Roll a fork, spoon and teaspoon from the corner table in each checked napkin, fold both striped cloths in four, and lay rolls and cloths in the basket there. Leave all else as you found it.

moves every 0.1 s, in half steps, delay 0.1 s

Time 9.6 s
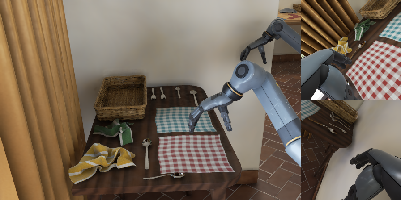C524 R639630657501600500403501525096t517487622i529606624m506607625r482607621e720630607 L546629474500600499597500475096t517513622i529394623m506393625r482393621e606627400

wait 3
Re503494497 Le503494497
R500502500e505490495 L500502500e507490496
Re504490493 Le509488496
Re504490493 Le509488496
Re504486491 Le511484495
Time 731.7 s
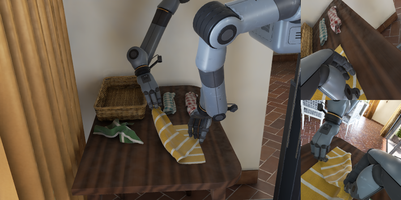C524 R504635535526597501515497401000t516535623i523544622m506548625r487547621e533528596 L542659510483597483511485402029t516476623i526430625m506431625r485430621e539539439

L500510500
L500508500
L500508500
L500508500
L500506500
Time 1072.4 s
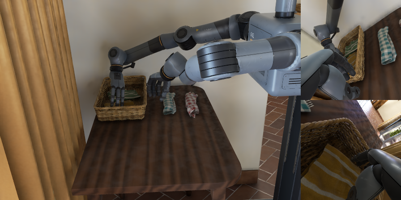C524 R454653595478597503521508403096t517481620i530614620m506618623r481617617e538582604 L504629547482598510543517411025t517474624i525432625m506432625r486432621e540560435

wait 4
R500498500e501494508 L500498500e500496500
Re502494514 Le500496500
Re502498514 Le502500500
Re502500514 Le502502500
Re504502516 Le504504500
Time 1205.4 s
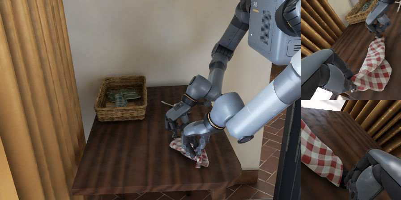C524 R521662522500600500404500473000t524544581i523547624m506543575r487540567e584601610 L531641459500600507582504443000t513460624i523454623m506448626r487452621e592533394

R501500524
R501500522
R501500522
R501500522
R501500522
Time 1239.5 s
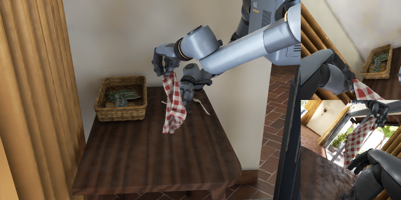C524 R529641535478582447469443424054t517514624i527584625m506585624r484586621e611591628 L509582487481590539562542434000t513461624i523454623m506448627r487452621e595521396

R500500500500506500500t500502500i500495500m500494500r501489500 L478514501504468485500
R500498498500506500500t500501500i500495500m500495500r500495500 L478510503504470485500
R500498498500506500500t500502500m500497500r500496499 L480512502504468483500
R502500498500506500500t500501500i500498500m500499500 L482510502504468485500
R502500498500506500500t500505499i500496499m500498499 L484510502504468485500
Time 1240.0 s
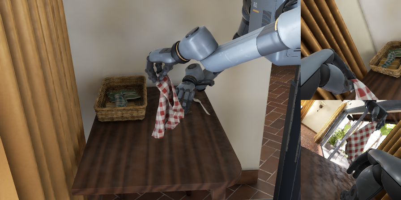C524 R529641534475582449464443426039t517519624i526574625m506574624r485574621e613592628 L503586487483591538584533458000t513461624i523454623m506448627r487452621e590524396

R502500496500506500500t500501500i500499500m500499500 L486508502506470485500
R500500496500506500500t500504499i500497500m500499500 L486508502506470483500
R500500498500506500500t500499500i500501500 L488508501504468483500
R502500498500506500500 L488506503502468486500
R502500498500506500500i500502500 L490506503502468486500
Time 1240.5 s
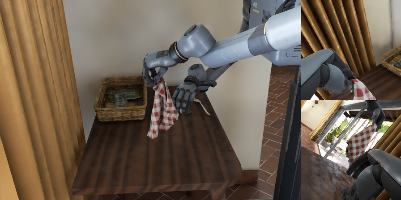C524 R529641533472582450460443428034t517522623i526572624m506573624r485574621e615592627 L500589487486591538597521487000t513461624i523454624m506448627r487452621e585527396

R502500498500506500500 L492506503502468486500e471502509
R500500498500506500500 L490506503502468486500e469500510
R500500498500506502500 L490506503504468485500
R500500498500506500500 L490506501504468485500
R500500498500506500500 L492504501502468486500
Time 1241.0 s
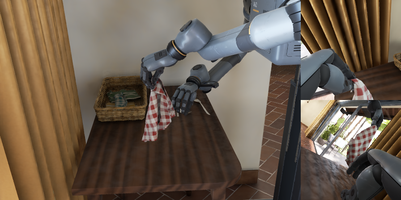C524 R529641533469582452455443431036t517521623i526573624m506573624r485574621e618593625 L497591488487592538598505520000t513460624i523453624m506448627r487452621e576529400

R502500496500506500500 L494504503502468486500
R502500496500506500500 L494506503502468486500
R502498498500506500500 L492504503502468486500
R500500498500506500500 L494502501504468485500
R500500498500506500500 L496502500504468485500e470494522
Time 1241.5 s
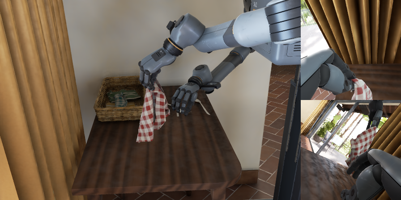C524 R529641532467582454452443433036t517521623i526573624m506573624r485574621e620594625 L495592489488592537588493546000t513460624i523453624m506448627r487452621e568530403

R502500498500506500500 L496502500502470486500
R502500498500506500500 L496502502502470484500
R502500498500506500500 L498500502502470486500
R500500498 L500498500501482492500
hold
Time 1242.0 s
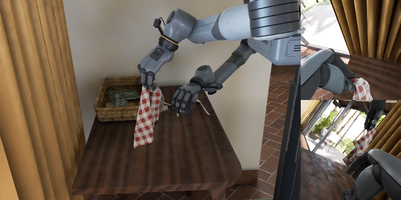C524 R529642532464582456448443436036t517521623i526573624m506573624r485574621e622594623 L495592489490592537570480568000t513460624i523453624m506448627r487452621e561530409

hold
L500500500500500500500
hold
hold
hold
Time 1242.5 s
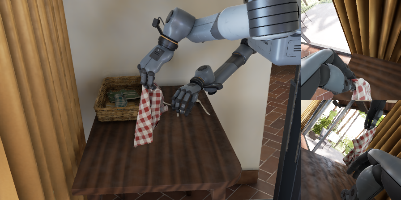C524 R529641532464582456448443436036t517521623i526573624m506573624r485574621e622595623 L495592489491593537570480569000t513460624i523453624m506448627r487452621e560530409

hold
hold
hold
hold
hold
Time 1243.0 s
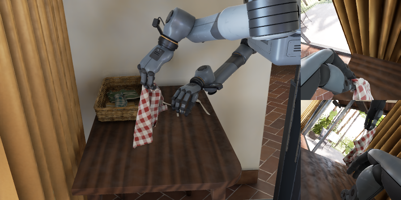C524 R529641532464582456448443436036t517521623i526573624m506573624r485574621e622595623 L495592489491593537570480569000t513460624i523453624m506448627r487452621e560530409

hold
hold
hold
hold
hold
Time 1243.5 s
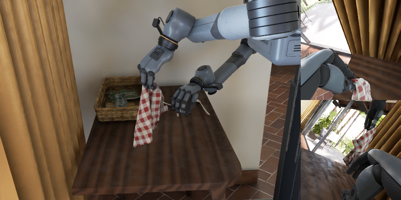C524 R529641532464582456448443436036t517521623i526573624m506573624r485574621e622595623 L495592489491593537570480569000t513460624i523453624m506448627r487452621e560530409

hold
hold
hold
hold
hold
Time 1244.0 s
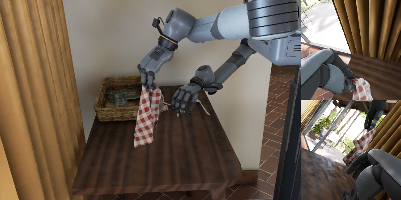C524 R529641532464582456448443436036t517521623i526573624m506573624r485574621e622595623 L495592489491593537570480569000t513460624i523453624m506448627r487452621e560530409

hold
hold
hold
hold
hold
R507488475510506503500t500502500i500498500m500498500r500498500
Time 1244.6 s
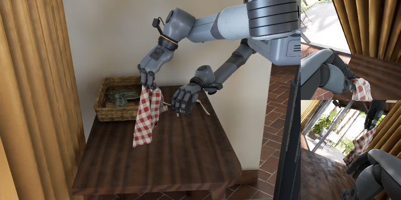C524 R529641532464582456448443436036t517521623i526573624m506573624r485574621e622595623 L495592489491593537570480569000t513460624i523453624m506448627r487452621e560530409

R513474452521512506500t500503500i500499500m500499500r500497500
R512470450523516507500t500507499i500497500m500499500e361450554
R509476457525518505500t500499500i500500501
R507478457527518505500t500503500i500498500m500499500
R511478454527516505500t500498501i500499500
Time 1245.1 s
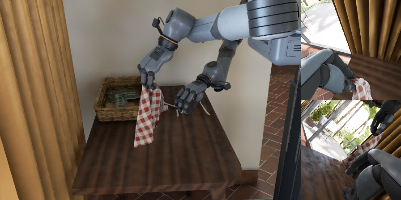C524 R531636522456586474443451434030t517525623i526571625m506572624r485571620e598587631 L495592489491593537570480569000t513460624i523453624m506448627r487452621e560530409

R509474455527516505500e453542443
R503474455527516503500
R499476454527516503500i500501500
R497476454527516505500
R495476456527516507500
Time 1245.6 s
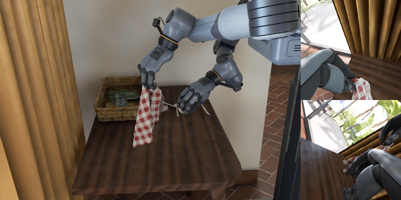C524 R532630511451587503435466432031t517523624i526570625m506571624r485571620e586599614 L495592489491593537570480569000t513460624i523453624m506448627r487452621e560530409

R493474457525516505500 L502500500
R489474457525514505500
R487476457527512505500e465510405
R483476458529512505500
R481476460529510505500
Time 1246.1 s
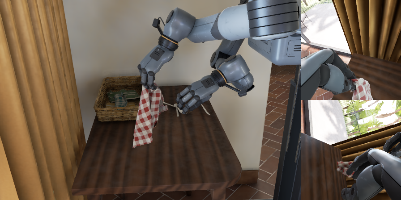C524 R530623500449580531427479435031t517523624i526571625m506571624r485571620e578606588 L495592489491593537570480569000t513460624i523453624m506448627r487452621e560530409

R479476460527510505500
R475476461527512507500
R471478461527512507500
R469478461527510505500e463464426
R467476461527510505500e454452431
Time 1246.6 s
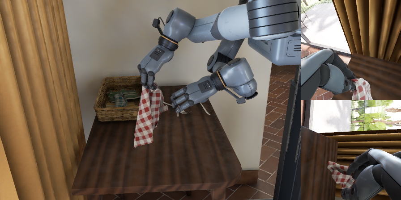C524 R523616489450566557421492439032t517523624i526571625m506571624r485571620e570603564 L495592489491593537570480569000t513460624i523453624m506448627r487452621e560530409

R468478465525510505500e458452436
R480486480514506502500e478470462
hold
hold
R502500502
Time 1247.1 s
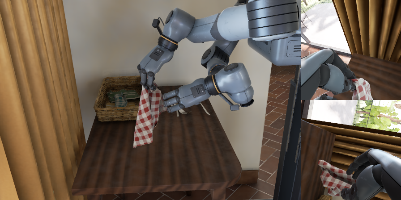C524 R517611483453553571417500444032t517523624i526571625m506571624r485571620e562594551 L495592488491592537570480569000t513460624i523453624m506448627r487452621e560530409

hold
hold
hold
hold
hold
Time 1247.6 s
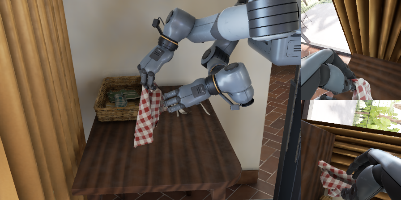C524 R517611483453553570417500444032t517523624i526571625m506571624r485571620e562594551 L495592489491592537570480569000t513460624i523453624m506448627r487452621e560530409

hold
hold
hold
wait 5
R495506507
R492512515e488496516
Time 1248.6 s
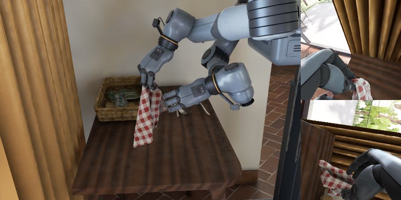C524 R517611483453553570417500444032t517523624i526571625m506571624r485571620e562594551 L495592489491593537570480569000t513460624i523453624m506448627r487452621e560530409

R490516517e482494520
R488516517e482494520
R490514517e486496520
R490512517e488496517
R490514517e490498517
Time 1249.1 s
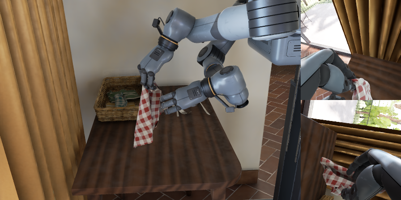C524 R514615487453553570417500444032t517523624i526571625m506571624r485571620e559593556 L495592489491593537570480569000t513460624i523453624m506448627r487452621e560530409

R490514517
R488514517
R488514517
R488512517
R490510517
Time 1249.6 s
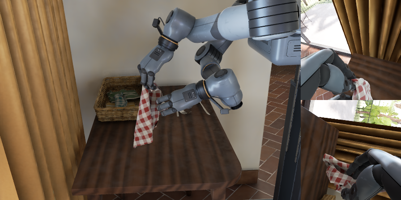C524 R511619492453553570417500444032t517523624i526571625m506571624r485571620e557593561 L495592489491593537570480569000t513460624i523453624m506448627r487452621e560530409

R493506511
hold
hold
hold
hold
Rt500503500i500497500m500498501r500498500
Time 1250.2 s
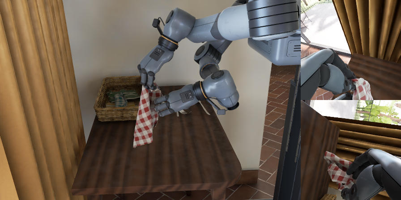C524 R510621494453553570417500444032t517523624i526571625m506571624r485571620e557594563 L495592489491593537570480569000t513460624i523453624m506448627r487452621e560530409

Rt500506500i500495500m500496501r500496500
R500500500i500495500m500495500
Rt500505500i499495500m500494500r500496500
Rt500505500i499495500m500494500r500496500
Rt500504500i499495500m500494500r500496500
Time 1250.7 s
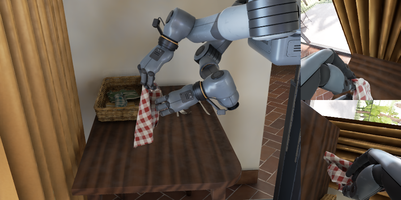C524 R510621494453553570417500444018t517530624i525564625m506565625r486566620e557594563 L495592489491593537570480569000t513460624i523453624m506448627r487452621e560530409

Rt500505500i499494500m500494500r500496500
Rt500505500i499494500m500494500r500496500
Rt500505500i499494500m500494500r500496500
Rt500505500i499494500m500494500r500496500
Rt500505500i499494500m500494500r500496500
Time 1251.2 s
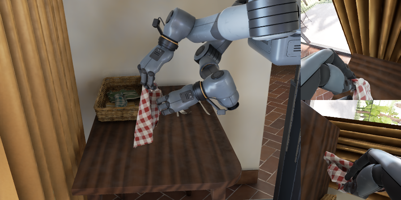C524 R510621494453553570417500444002t517537624i524556625m506555625r486559621e557594563 L495592489491593537570480569000t513460624i523453624m506448627r487452621e560530409

Rt500505500i499493499m500494500r500496500
Rt500506499m500495499r500496500
Rt500507500r500496500
Rt501514495i499492497m500495497r501492500
Rt503526489i499484493m500490495
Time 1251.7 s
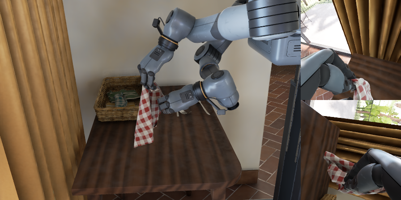C524 R510621494453553570417500444000t517540625i524551625m506551626r487553621e557594563 L495592489491593537570480569000t513460624i523453624m506448627r487452621e560530409

Rt505535482i498479490m500487493
Rt505534483
hold
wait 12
R507498507495494494500 L500500500498512504500
R516496514489490489500 L500500500497522510500
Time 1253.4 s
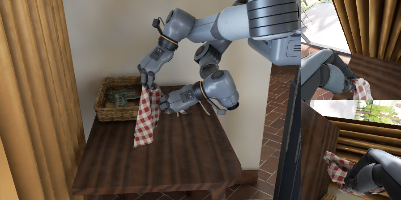C524 R510621494453554570417500444000t516542624i524549624m506551626r487547621e557594563 L495592489491593537571480568000t513460624i523453624m506448627r487452621e560530409

R518496520486488487500 L502500500497526512500
R516496520486488487500 L502498500497528512500
R514496520486488487500 L502500500497528512500
R514494518486488487500 L502500500497528512500
R512494519486490487500 L502500500497528512500
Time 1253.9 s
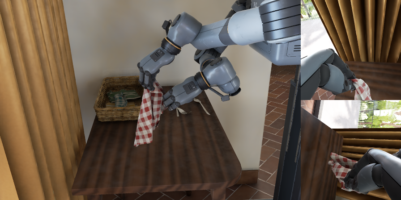C524 R514620499452568556425502434000t516542624i524549624m506551626r487547621e558596575 L495592489490593537587491548000t512460624i523453624m506448626r487452621e566530405

R510492521486490487500 L504500502497528512500
R510492521486488487500 L504500500497528512500
R510494521486488487500 L504500500497528512500
R508494521486490487500 L504498500497528512500
R507492523486488487500 L504500500497526510500e519490492
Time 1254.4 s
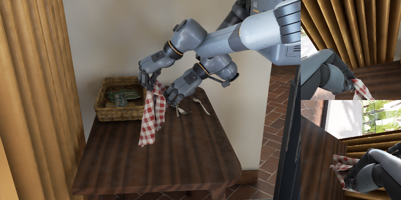C524 R518618504456580541433501426000t516542624i524549624m506551626r487547621e562597588 L496592489489592537597503523000t512459624i523454624m506448627r487452621e572531401

R507494523487488489500 L504500502497526510500
R505494526487488489500 L504498502497528512500
R503492526487486489500 L508500501497528512500
R503490526487486491500 L510500503497528512500
R503490526487486491500 L513502505497528512500
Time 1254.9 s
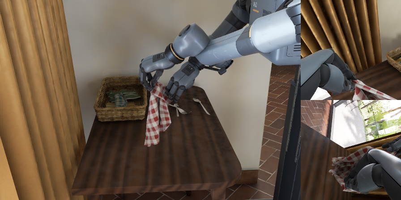C524 R519616511461589523444497418000t516542624i524549624m506551626r487548621e568595605 L498592489488592537599515493000t511459624i523454623m506448627r487452621e579529398

R501490526487486491500e517478556 L515502504497526512500
R501486528485486492500 L515502506497526512500
R501486528485486490500 L515502506495528513500
R499486528487486489500 L517502506495528513500
R497486529487486491500 L517502504497528512500
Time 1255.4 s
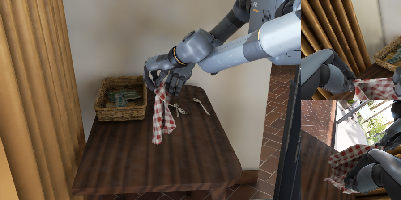C524 R520613517467594506455490411000t516542624i524549624m506551626r487549621e573589619 L502593491486592536591526468000t511459624i523454623m506447627r487452621e583530397

R499484528485486492500 L517500504497528512500
R499484528485486492500 L517502504497526512500
R497486529487486489500r500495497 L515502504495526511500
R495486529487486489500 L515500504495528511500
R495484529485486492500 L514500502497528510500
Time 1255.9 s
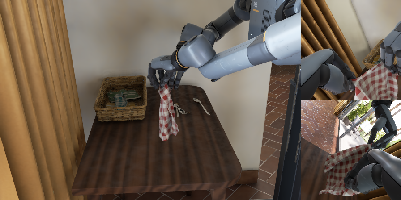C524 R520609523474596491466482408000t516542624i524549624m506551626r487549621e577580629 L506594493485592536578533447000t511459624i523454623m506447627r487452621e584530396

R495486531487486491500r500496498 L514502500497528510500
R495486531489488489500 L514500498495528513500
R492486531489488489500 L514500498495528511500
R490486533491488489500r500494497 L514502498495528511500
R488484534491488489500t506532484 L512502497495526511500
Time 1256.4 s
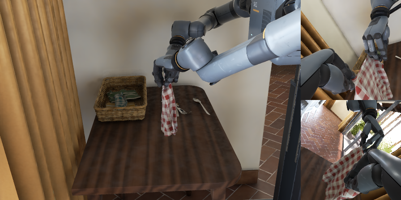C524 R520604529485596476478473406000t515543624i524549624m506552626r487553622e578565638 L510594495485592537556538427000t512458624i524452624m506447627r487452621e584527397

R488484534491488489500 L514502496495528511500t509468484
R486482534491490489500r501493497 L516502496495528511500
R486480534490490487500 L516502496495528511500
R486480534491488489500 L516502496495528511500
R484478534491488489500r501491496 L515502494495528511500
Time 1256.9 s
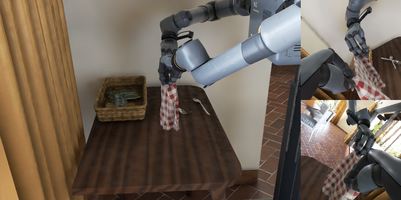C524 R519599536499594467489467406000t514543624i524548624m506553627r487556623e578557641 L515594496485592537531540414000t514455623i524446626m506447627r487452621e582524398

R482480532491492489500 L515504494497528508500
R483486526495498494500r501490496 L511502493498518504500t506473486i498528488
hold
hold
hold
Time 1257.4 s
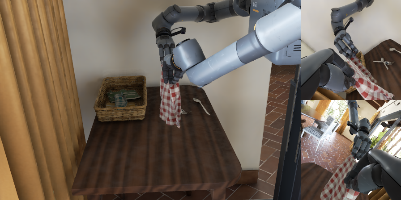C524 R518595539507593463497463407000t514544623i524548624m506554627r486559623e576559640 L517594497485592537516539409000t516451622i525440627m506448626r487452621e580524399

hold
hold
hold
hold
hold
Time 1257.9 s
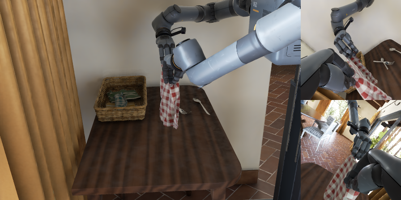C524 R518595539508593463497463407000t514544623i524548624m506554627r486559623e576559640 L517594497485592537516539409000t516451622i525440627m506448626r487452621e580524399

hold
hold
hold
hold
hold
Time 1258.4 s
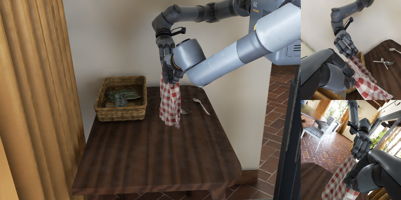C524 R518595539508593463497463407000t514544623i524548624m506554627r486559623e576559640 L517594497485592537516539409000t516451622i525440627m506448626r487452621e580524399

hold
hold
hold
hold
hold
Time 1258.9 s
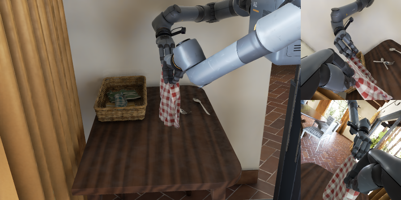C524 R518595539508593463497463407000t514544623i524548624m506554627r486559623e576559640 L517594497485592537516539409000t516451622i525440627m506448626r487452621e580524399

hold
hold
hold
hold
hold
R494500503496500500500
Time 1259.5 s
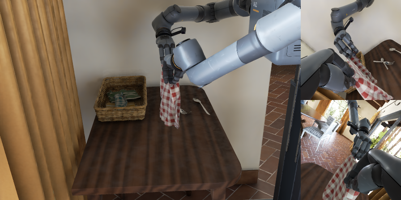C524 R518595539508593463497463407000t514544623i524548624m506554627r486559623e576559640 L517594497485592537516539409000t516451622i525440627m506448626r487452621e580524399

R497500494494492501500
R497498494492490499500
R498500498492486499500
R496500504488482497500
R497502506485480496500
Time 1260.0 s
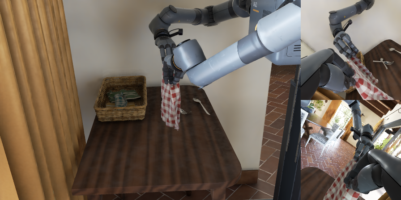C524 R519595537512591460507459409000t514544623i524548624m506554627r487554622e573563637 L517595496485592537515539409000t516452622i525441627m506448626r487452621e580524399

R495502509485478496500
R495502511486476498500
R497502510486476498500
R497502508485476496500
R497502510487476495500
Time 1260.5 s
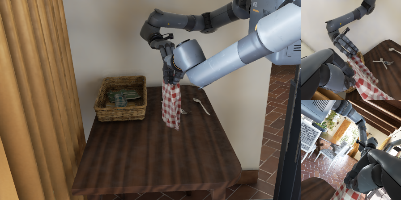C524 R519595538525584452526446420000t514544623i524548624m506554627r487553621e568571631 L517595496486592537515539409000t516452622i524441627m506448626r487452621e581524399

R497502510489476495500
R495504511491474495500e469506471
R495504513491472495500e464502470
R495502513491472493500
R495502513493474495500
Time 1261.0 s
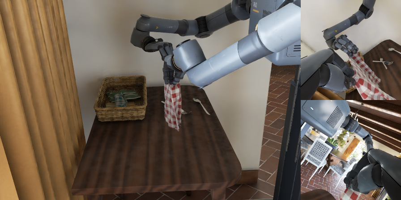C524 R519595540541577451541437435000t514544623i524548624m506554627r487552621e560573623 L517595496486592537515539409000t516452622i524441627m506448626r487452621e581524399

R497502510498484496500
R499502506
R500502504500500500500
hold
hold
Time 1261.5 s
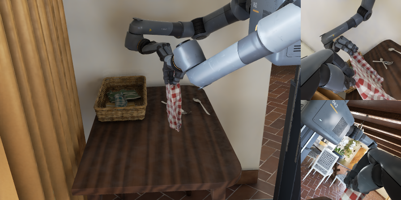C524 R519595542549574454547433443000t514544623i524548624m506554627r487553622e556574618 L517595496486592537515539409000t516452622i524441627m506448626r487452621e581524399

hold
hold
hold
hold
hold
